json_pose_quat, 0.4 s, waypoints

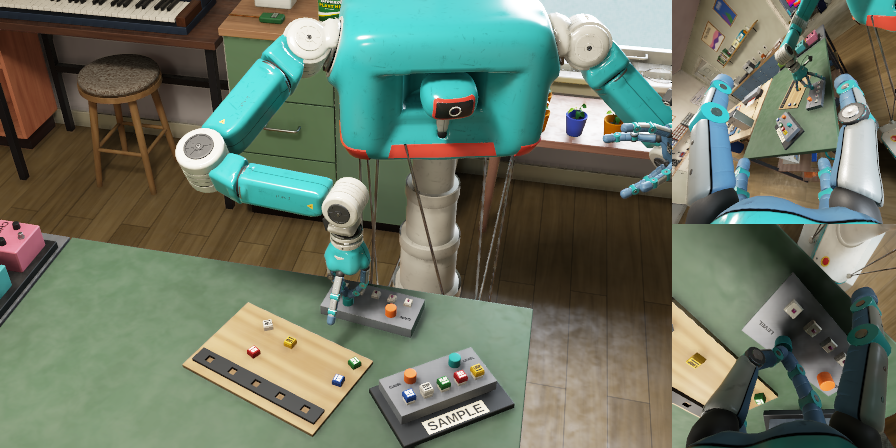R 397 -203 56, 0 1 -100, 39 92 1, 0, tips 0 -4 122, 86 0 116, 0 4 122, -86 0 116. L 369 284 321, 15 -97 -21, -99 -16 3, 126, tips 0 73 123, 73 0 123, 0 -73 123, -73 0 123. Base. Camera 1543 -213 1125, -79 -1 -62, 1 100 -2
{"right": {"position": [0.397, -0.203, 0.056], "rotation": [0.001, -0.199, -0.980, -0.005], "gripper": 0.000, "thumb": [0.000, -0.004, 0.122], "index": [0.086, 0.000, 0.116], "middle": [0.000, 0.004, 0.122], "ring": [-0.086, 0.000, 0.116]}, "left": {"position": [0.369, 0.284, 0.321], "rotation": [0.416, 0.599, -0.494, 0.473], "gripper": 0.126, "thumb": [0.000, 0.073, 0.123], "index": [0.073, 0.000, 0.123], "middle": [0.000, -0.073, 0.123], "ring": [-0.073, 0.000, 0.123]}, "base": [0.000, 0.000, 0.000]}

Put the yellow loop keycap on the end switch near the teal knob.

{"right": {"position": [0.402, -0.210, 0.072], "rotation": [0.001, -0.153, -0.988, -0.004], "gripper": 0.029, "thumb": [0.000, -0.021, 0.123], "index": [0.096, 0.000, 0.109], "middle": [0.000, 0.021, 0.123], "ring": [-0.096, 0.000, 0.109]}, "left": {"position": [0.369, 0.284, 0.322], "rotation": [0.416, 0.599, -0.495, 0.473]}}
